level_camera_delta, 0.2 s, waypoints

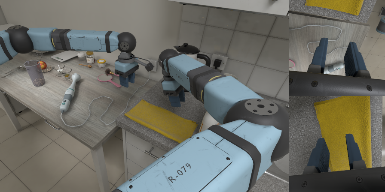R 147 432 554, 29 94 -19, -56 0 -83, 32. L -61 409 654, 0 100 0, -56 0 -83, 32. Camera 560, 2 60 80, 100 -3 0

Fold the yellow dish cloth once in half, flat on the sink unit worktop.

R501501500500500500500 L499500499500500500500
